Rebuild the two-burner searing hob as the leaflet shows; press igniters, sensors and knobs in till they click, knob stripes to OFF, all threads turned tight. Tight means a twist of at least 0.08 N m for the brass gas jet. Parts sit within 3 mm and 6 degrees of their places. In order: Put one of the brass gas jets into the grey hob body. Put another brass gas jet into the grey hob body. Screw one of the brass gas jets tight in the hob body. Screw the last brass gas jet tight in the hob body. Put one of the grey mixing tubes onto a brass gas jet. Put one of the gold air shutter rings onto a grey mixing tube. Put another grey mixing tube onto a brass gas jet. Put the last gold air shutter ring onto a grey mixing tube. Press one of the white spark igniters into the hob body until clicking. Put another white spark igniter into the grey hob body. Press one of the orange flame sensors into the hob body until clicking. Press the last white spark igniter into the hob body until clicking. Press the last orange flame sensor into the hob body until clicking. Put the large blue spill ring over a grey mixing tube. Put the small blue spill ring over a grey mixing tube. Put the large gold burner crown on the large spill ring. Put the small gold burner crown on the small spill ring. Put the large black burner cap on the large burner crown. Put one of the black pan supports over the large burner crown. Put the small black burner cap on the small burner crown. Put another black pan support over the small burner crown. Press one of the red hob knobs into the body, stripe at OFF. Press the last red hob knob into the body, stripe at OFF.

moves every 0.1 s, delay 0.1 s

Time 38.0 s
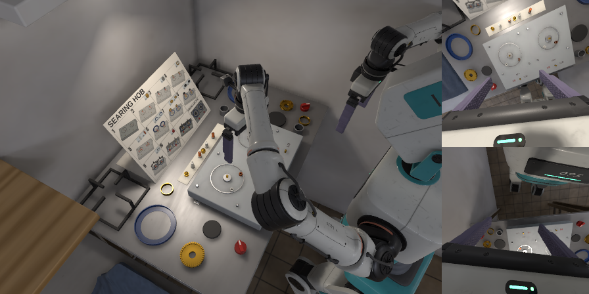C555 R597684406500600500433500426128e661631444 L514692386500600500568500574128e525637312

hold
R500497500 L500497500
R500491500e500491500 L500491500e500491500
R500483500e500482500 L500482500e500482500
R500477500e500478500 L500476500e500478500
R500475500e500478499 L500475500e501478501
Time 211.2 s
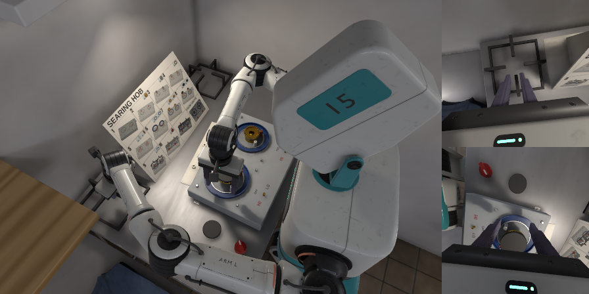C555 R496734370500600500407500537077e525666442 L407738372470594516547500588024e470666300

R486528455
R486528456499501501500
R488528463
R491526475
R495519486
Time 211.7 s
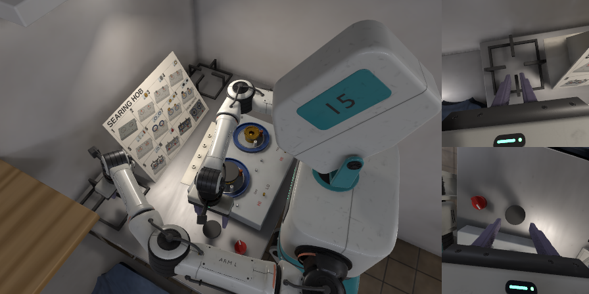C555 R489749348501600500407501538077e513675421 L407738372470594516547500588024e470666300

hold
hold
R500500501
hold
hold
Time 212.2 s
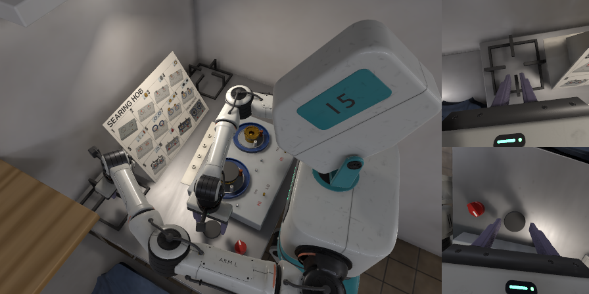C555 R488752346500600500407500538077e512677417 L407738372470594516547500588024e470666300

R501507500 L501510501
R502514499500501500500 L501519501
R501515500 L501519501
R500511500 L500512500
R500506500 L500506500
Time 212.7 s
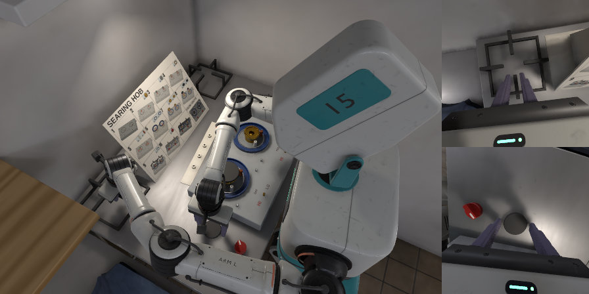C555 R489757346500600500408500539077e512680417 L407745372470594516547500588024e470669301

hold
hold
R500500500500500500460 L501500500500500500476
R500500500501500500460
R500500500501500500460
R500500500500500500500
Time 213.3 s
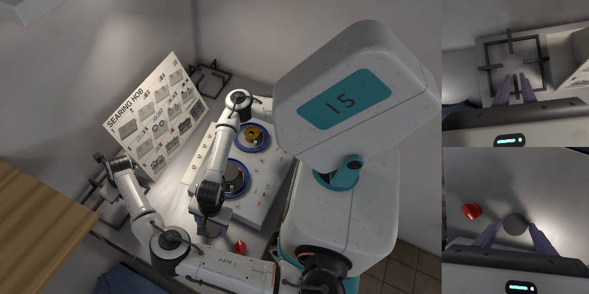C555 R489758346500600501408500539077e512681417 L407746372470594516547500588024e470670301

hold
R500500500500500500490
R500498500500500500490
R500488500500500500490
R500475500
R500461500
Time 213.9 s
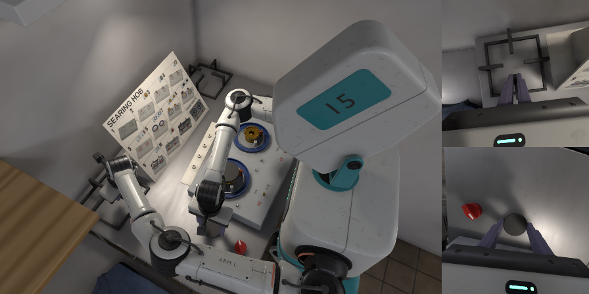C555 R489757346500600500408500539063e512680417 L407746372470594516547500588010e470670301

R500452500
R501457502
R502468506
R505477513
R509482520500499500500
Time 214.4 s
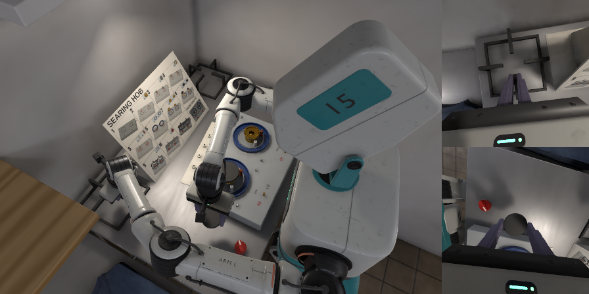C555 R489736347500600500408500539063e512669419 L407746372470594516547500588010e470670301

R513485530
R516488538
R518490543
R520491547500500499500
R521492549
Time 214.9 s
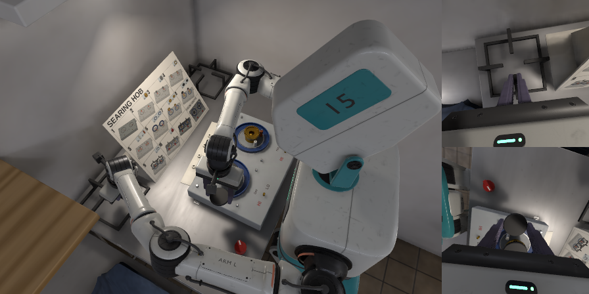C555 R497728364499600500407499538063e521666436 L407746372470594516547500588010e470670300

R521492550e538496539
R521492549501499499500e542497538
R521492549e546498535
R521493549e550498532
R520493549
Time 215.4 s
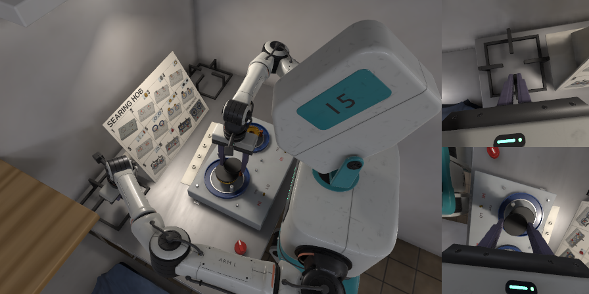C555 R508724391500600500407500537063e543665457 L407746372470594516547500588010e470670300

R520492549
R521492549
R520494546
R518497542500499499500
R515501537
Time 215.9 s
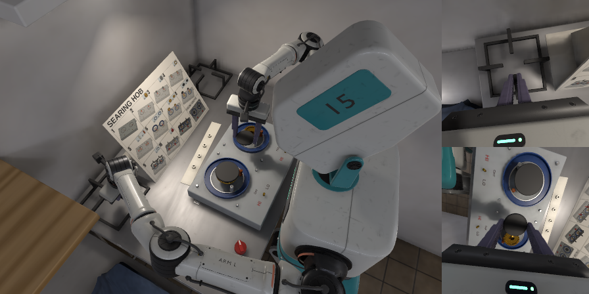C555 R519721417500600500407500537063e573666469 L407746372470594516547500588010e470670300

R513506531
R510511524501500500500
R507515518
R504519511
R502520506
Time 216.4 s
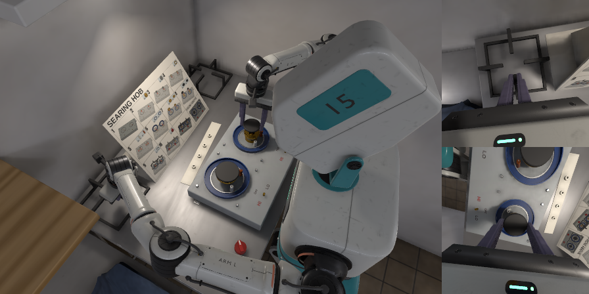C555 R526725433500600500407500536063e590669470 L407746372470594516547500588010e470670300

R501513502
hold
hold
hold
R500503500
R501507500
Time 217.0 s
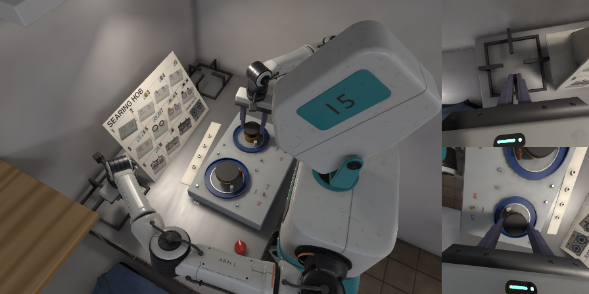C555 R526731434500600500407500536063e592670470 L407746372470594516547500588010e470670300

R501510500
R500509500
R500506500
hold
hold
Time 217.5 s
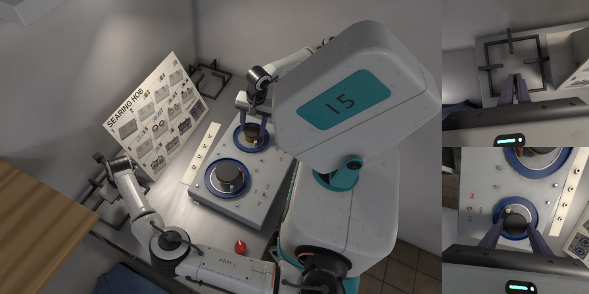C555 R527735434500600500407500536063e593671469 L407746372470594516547500588010e470670300

R500501500500499500511
hold
hold
hold
R500494500
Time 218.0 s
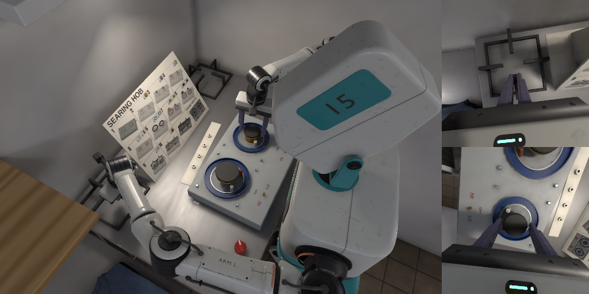C555 R527735434500600500406500535074e593671469 L407746372470594516547500588010e470670300

R500482500
R499474502499502500460
R497475506499504500460
R494481514499508501460
R491488522498513501500
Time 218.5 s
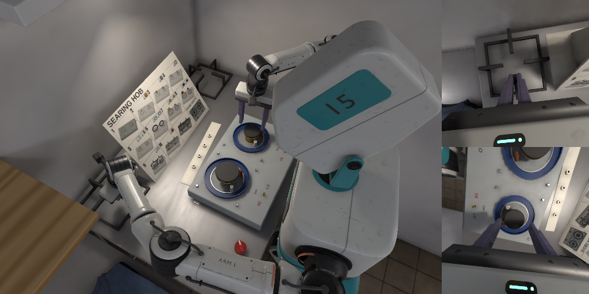C555 R526725436500600499408500539074e593669469 L407746372470594516547500588010e470670301

R489494528497517502460
R487498532497517502475
R486501533497517502500
R485503533497517502500
R486504534498517503500
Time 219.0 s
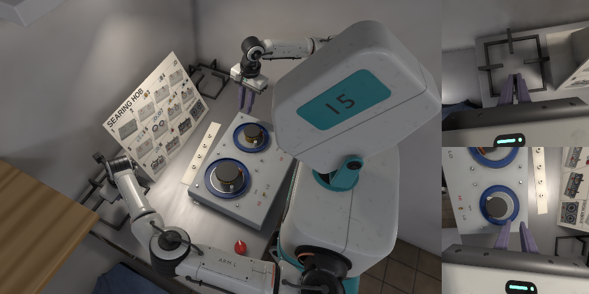C555 R519723452496600494424501565024e595669469 L407746372470594516547500588010e470670300

R486505534499517503500
R486504534499518503500
R485504533498518503500e497497500 Le499500501
R485504533499517504500
R485504534499517504500
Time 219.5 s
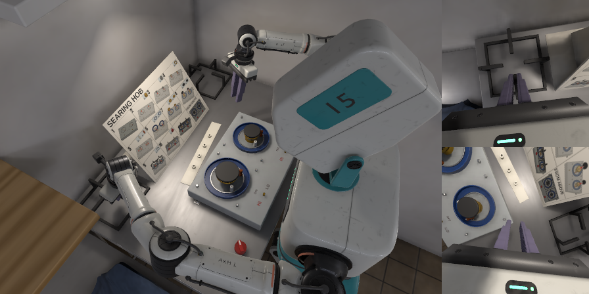C555 R511725470488599492450501586024e594669469 L407746372470594516547500588010e470670300

R486504534499517504500
R485504534500517504500
R485504535500517504500
R486504535500517504500
R486503534500518504500
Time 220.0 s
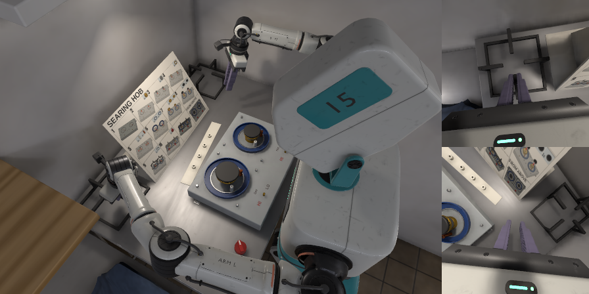C555 R503728489480598495480501598024e589670470 L407746372470594516547500588010e470670300

R485503535501518504500
R485504535501517504500
R486504535501517504500
R486504535501517504500
R486504535501517504500e479499499
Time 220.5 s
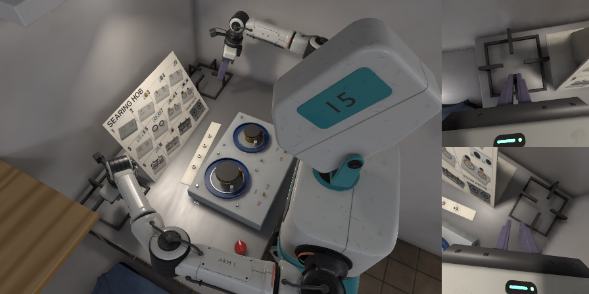C555 R495730508473596503513501599024e580671470 L407746372470594516547500588010e470670300

R486506535502517504500e479498498
R487508533502518503500
R489512527502516503500
R493517518502511502500
R497515510502507501500
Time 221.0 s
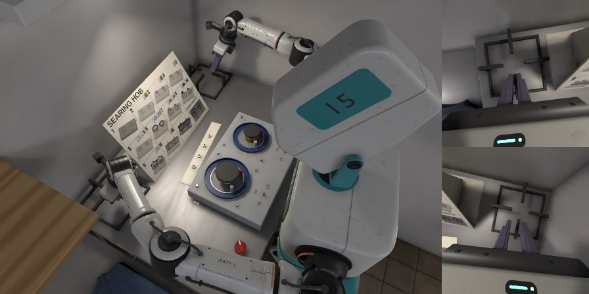C555 R489735525470594513542501591024e568672468 L407746372470594516547500588010e470670300

R498507504
hold
hold
R500512501
R500522502500499501500
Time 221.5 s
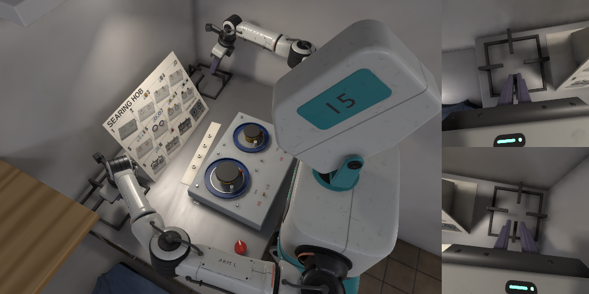C555 R488738526470594516546500589024e566673468 L407746372470594516547500588010e470670300

R500521501
R500513500
R500506499
hold
hold
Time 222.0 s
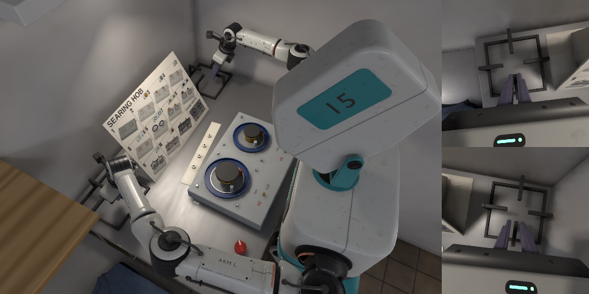C555 R488746526469594515545500589024e566676467 L407746372470594516547500588010e470670300

R500500501500500500476
hold
hold
hold
R500498499 L500498500
R500487499 L500488500
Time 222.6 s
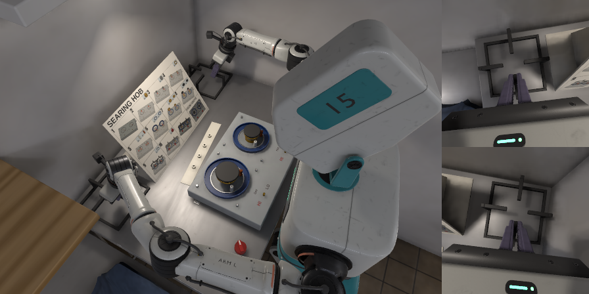C555 R488747527469594516545500589010e566676467 L407746372470594516547500588010e470670300

R500474499 L500476500
R501464499 L501466499
R504461498 L505464495
R511467494 L512471489
R517474489 L519480484501500502500
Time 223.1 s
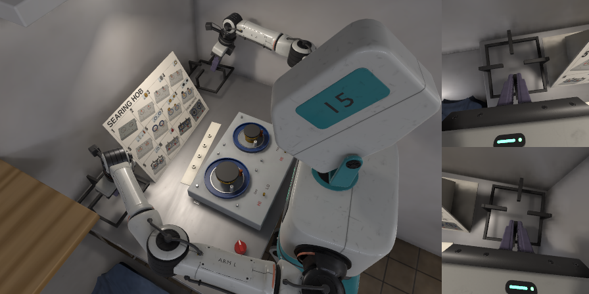C555 R489735526471594515545500589010e567672468 L408735372471594515547500588009e469664298

R527480484 L528488477e496483461
R534482479 L533491471e498482459
R541484475 L538495467e501485455
R544485472500500501500 L541497465e504487454
R545487471 L543498464
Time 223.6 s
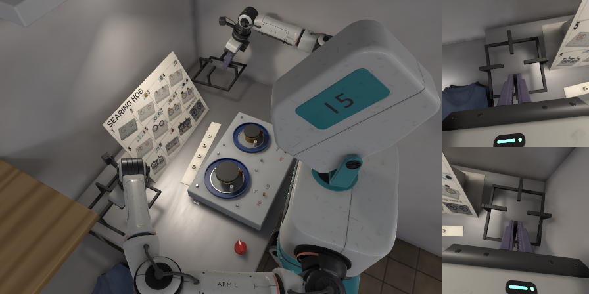C555 R504725517470594516545499589010e590670470 L423730359469594516547500588010e468655277

R542488472 L542498465
R535489474 L539499467
R528490475 L534502471
R520490475 L524507480
R514490474 L514511488
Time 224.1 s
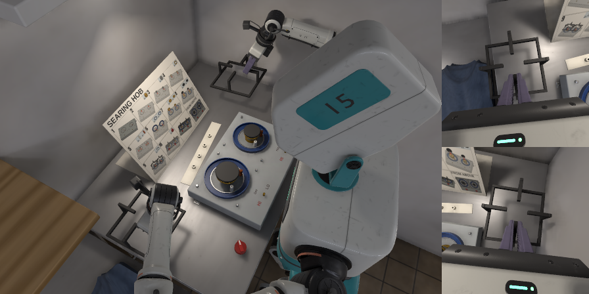C555 R526720501470594516546499589010e616669463 L446731340470594516547500588010e473653255

R509491472 L506507495
R505490471
R499489469 L500497500
R494490467e499502501
R487490463500500501500e492502505
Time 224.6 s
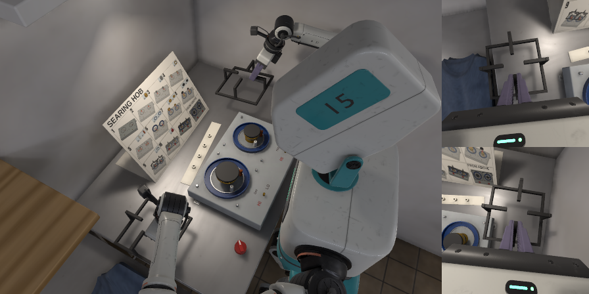C555 R529716487470594516546500589010e621669461 L448734338470594516547500588010e473654254

R482489460e485500508
R477488456e478498510
R475488453
R474488451
R476489453
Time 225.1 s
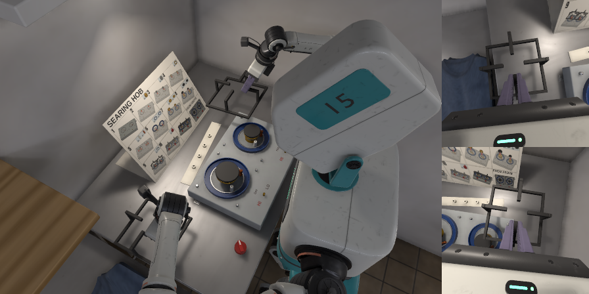C555 R519712465471594516546499589010e610669466 L448735338470594516547500588010e473654254

R479493460
R483499468
R489506478
R495511487
R498507494
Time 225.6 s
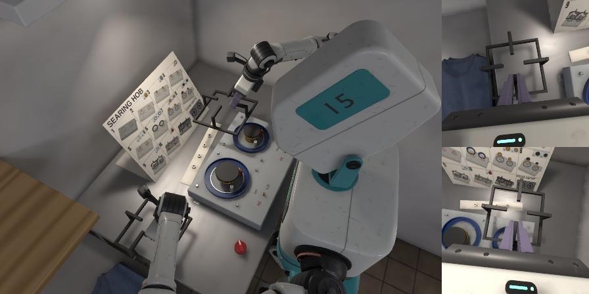C555 R508711445471594516546499589010e592667470 L448735338470594516547500588010e473654254

R500501499 L501497500501500502500
hold
hold
R501497499501500502500
hold
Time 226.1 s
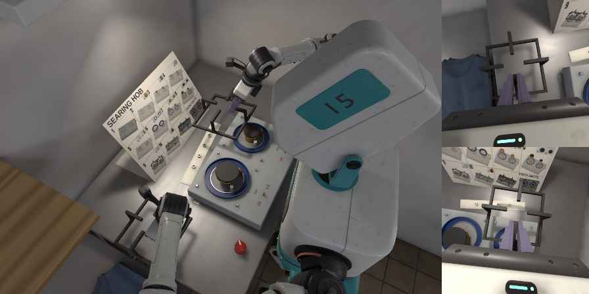C555 R507714444470594515546500589010e591668470 L448735338470594516547500588010e473654254

B496500500
B484500500
B468500500
R504495499 B455500501
B448500501
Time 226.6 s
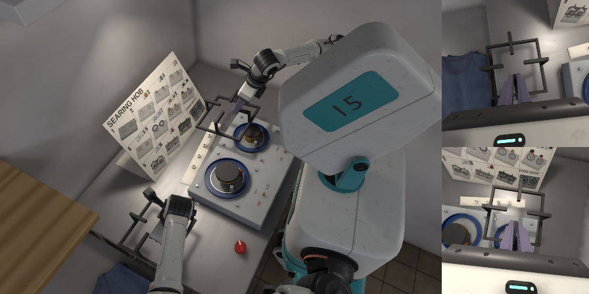C555 R513714442470594515546500589010e598668467 L454735336470594516547500588010e479654252

B449500500
B457500500
B470500500
B487500500
hold
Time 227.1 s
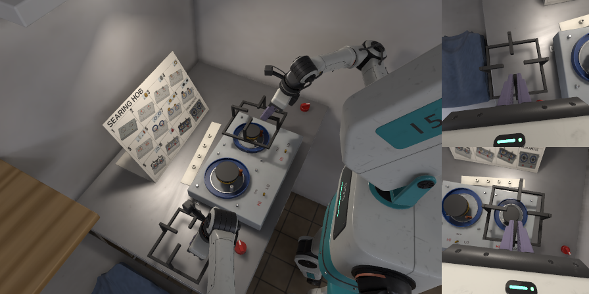C555 R537714433469594516546500589010e621668459 L478734327469594516547500588010e502654243

hold
hold
hold
hold
hold
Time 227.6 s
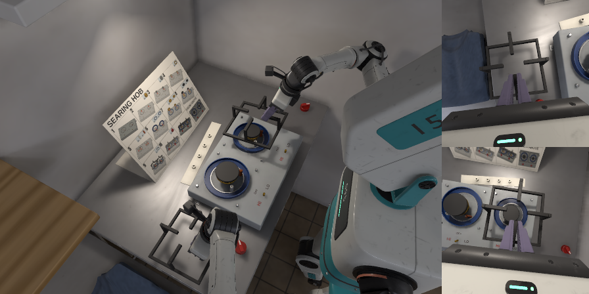C555 R537714433470594516546500589010e621668459 L478735327470594516547500588010e502654243

hold
hold
R500504496 L501497499
R497511492501501501500
R496515490
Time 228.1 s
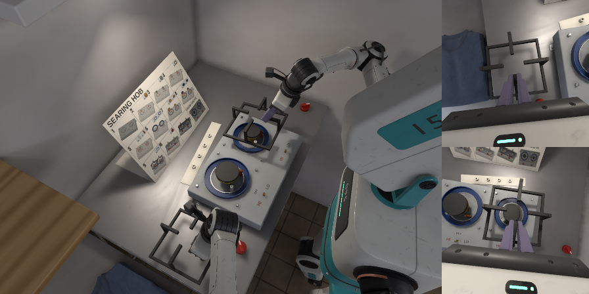C555 R537716432470594516546500589010e621668459 L478735327470594516547500588010e502654243

R496513491500501502500
R499507494500501502500
R500500498
hold
hold
R500502501504500507500
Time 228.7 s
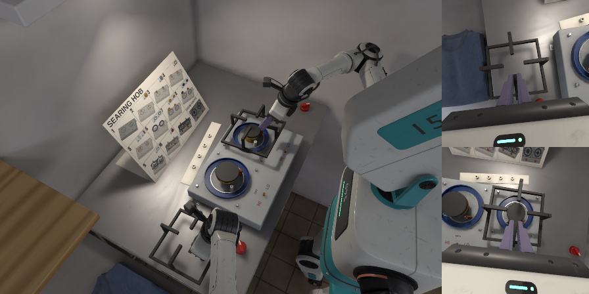C555 R535722429470594516547500588010e618670459 L478735327470594516547500588010e502654243

R500508501507500511500 L501497500
R501512499505499508500
R501513499501499503500
R501512500
R501509500
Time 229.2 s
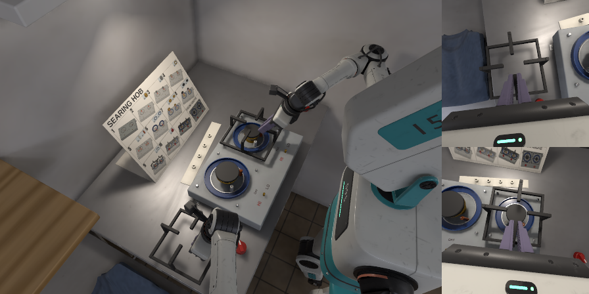C555 R535727430460589521547500588010e623671459 L478735327470594516547500588010e502654243

R501507499
R502507499
R502504499
hold
hold
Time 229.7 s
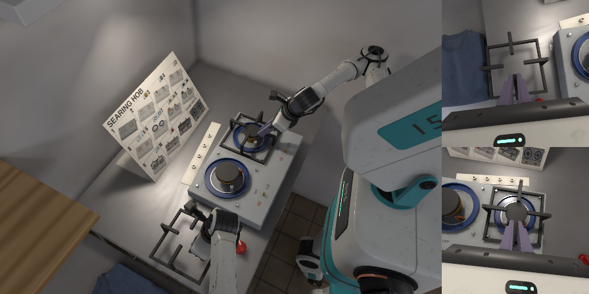C555 R535732430459588522547500588010e624672459 L478735327470594516547500588010e502654243

R501501499499500498512
hold
hold
hold
R501498501 L500495500
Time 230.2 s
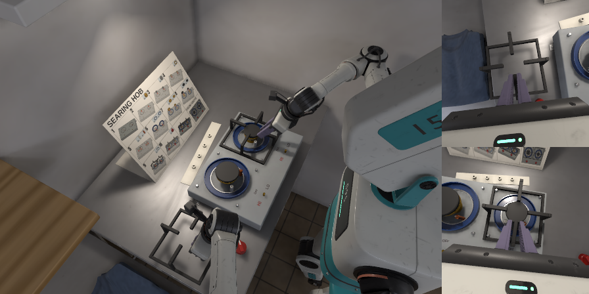C555 R535732430460589522547500588022e623672459 L478735327470594516547500588010e502654243

R501487501 L500486500
R501475500500500500506 L501476501
R502471501499499499500 L503473505
R506476504498497497500 L506474510
R513486511497494493500 L510475520
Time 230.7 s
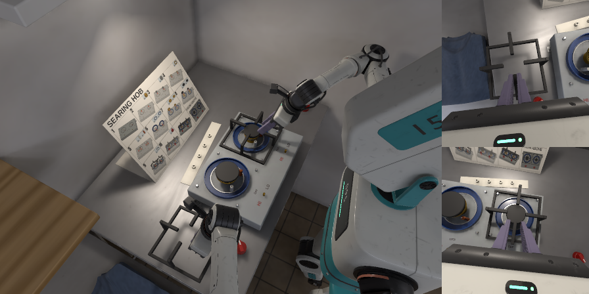C555 R535724430460589521546500589028e623671459 L479727328470594516547500588010e503651243

R520495518496491490500 L516476528
R527503526496490489500 L521478536
R532510532496490489500 L523480541e498484540
R536515536496490488500 L524482543e501483544
R538517538497490488500 L524482543e503486544
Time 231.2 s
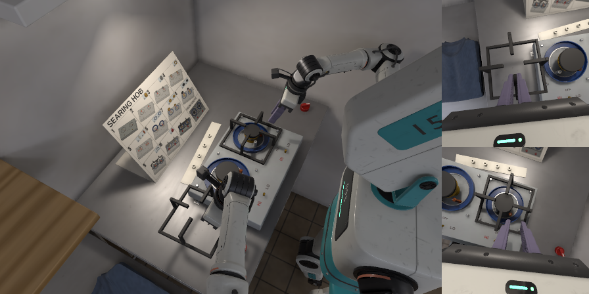C555 R547722441474596509532500595028e635669456 L488716344470594515547500589010e501644259

R539518538498489488500 L525482544e506488544
R539518538498489488500 L525482543e508490543
R539518539498489488500 L523484540e510492540
R538517540499490488500 L520488536e511493535
R539517540500490487500 L518493531e511496531
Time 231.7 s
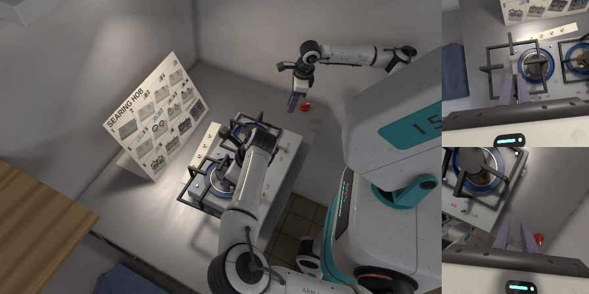C555 R567732462495600500512501599028e646668453 L501708367470594515547501589010e505638283

R538517539501489488500 L515496528e510498527
R534518535501489488500 L513502524e509501524
R529518529501490488500 L512508520e507503520
R520520520502492490500 L509515514e504506516
R512520512502494493500 L505518509e501508511
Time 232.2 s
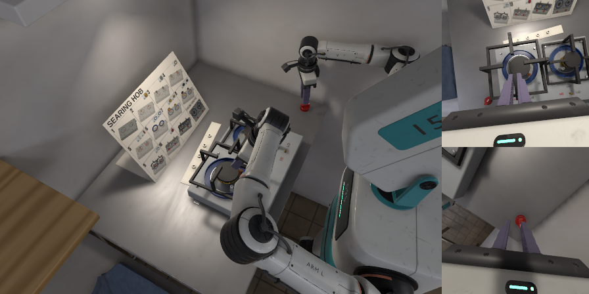C555 R587742481518598500493501600028e644668453 L509709381470594516547500588010e510638298

R505513505501496496500 L503522504e499510507
L502522502e499509505
R500499500501500500500 L501513500e499505502
hold
hold
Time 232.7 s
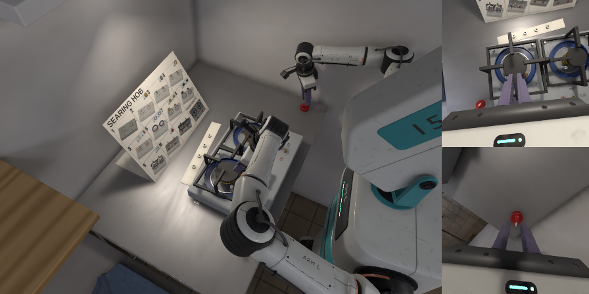C555 R590747485525597503487500599028e642669454 L511721384470594516547500588010e510643303

hold
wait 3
L499497500
hold
L500497500
hold
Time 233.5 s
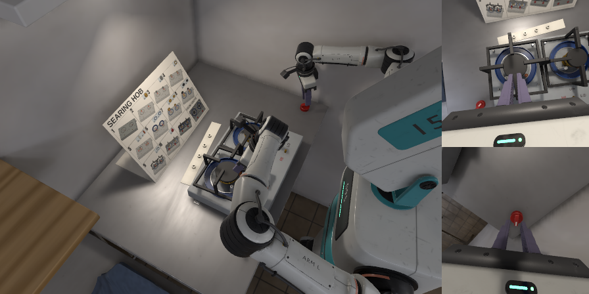C555 R590747485525597504487500599028e642669454 L510721384470594516547500588010e510643302

hold
R500506501500498500500 L500502501504501507500
R501512502500496500500 L500508501506501512500
R501513502500497500500 L501513500505501509500
R501510501 L501514500
R500509500 L500513500500500501500
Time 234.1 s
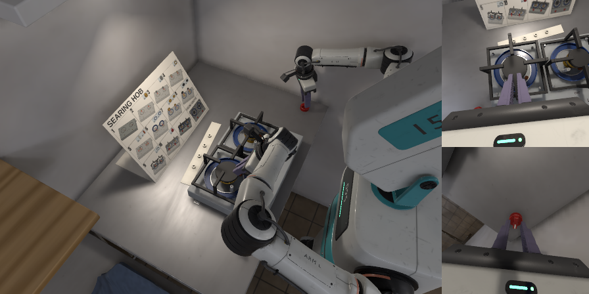C555 R590752486525597504483500599028e642669454 L510726385460589522548500588010e510643303

R500509500 L500509500
R501506500 L501508500
L501508499
L501504499
L501500499
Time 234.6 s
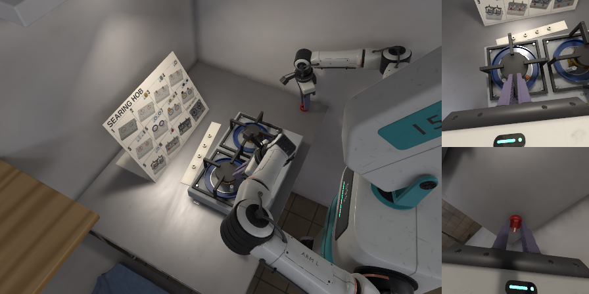C555 R590755485524597504483500599028e641669455 L510731385459588522548500588010e510646305

hold
hold
R500500500500499500472 L500501500499500498512
hold
R500500500500500500500
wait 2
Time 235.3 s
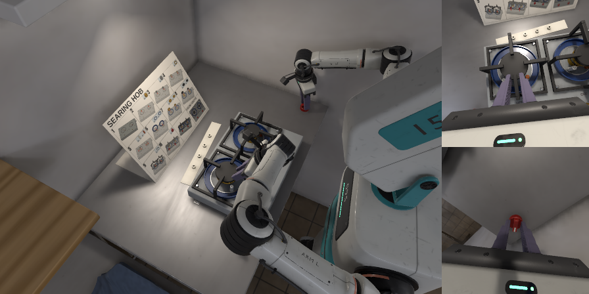C555 R590755485524597505483500598022e641669455 L510732385460589522548500588022e510646305

hold
L500493500
L500481500
L501475497500501500506
L501478493499503499500
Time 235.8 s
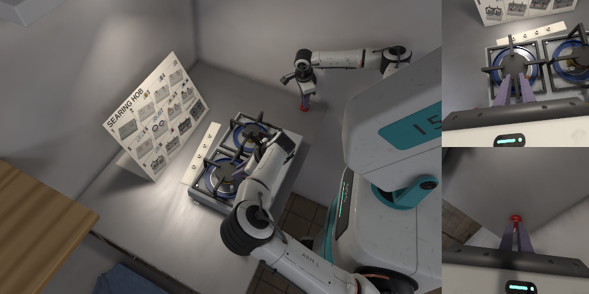C555 R590755485524597504483500599011e641669455 L510726384460589522548500588022e510643303

L501487485498507497500
L501498475496511494500
L501507468495515493500e486502465
L501514464494516493500
L502517462494515493500
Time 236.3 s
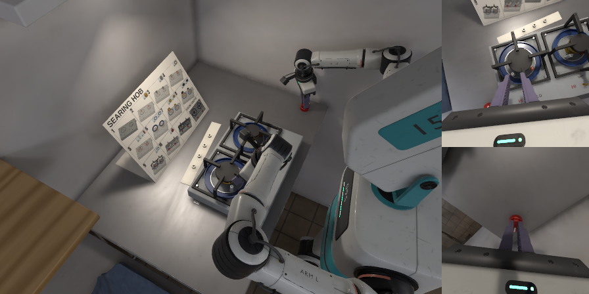C555 R590755485524597504483500599011e641669455 L511723374470593523561500579028e505642291

L502518462493515493500
L501518463493515494500
L501519462492515494500
L502519462492516495500
L501518462492516495500
